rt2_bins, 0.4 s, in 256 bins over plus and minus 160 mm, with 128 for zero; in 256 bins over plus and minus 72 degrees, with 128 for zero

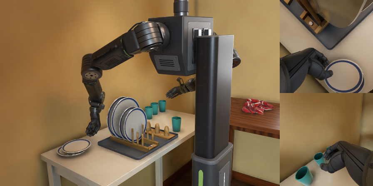R 421 -449 961, 67 46 -57, 57 -82 0, 18, tips 12 24 104, 18 55 105, 4 55 105, -11 55 102, -23 57 92. L 509 178 871, 6 79 -61, 0 61 79, 18, tips 13 -24 104, 18 -55 105, 3 -55 105, -10 -55 102, -23 -57 92. Base. Camera -537 994 1386, 62 -75 -23, -77 -64 -3

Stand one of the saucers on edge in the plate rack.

0 128 128 128 128 128 128 198 128 128 128 128 128 128 128 128 128 128 128 128 128 128 128 128 127 127 128 128 128 196 128 128 128 128 128 128 128 128 128 128 128 128 128 128 128 128 128 128
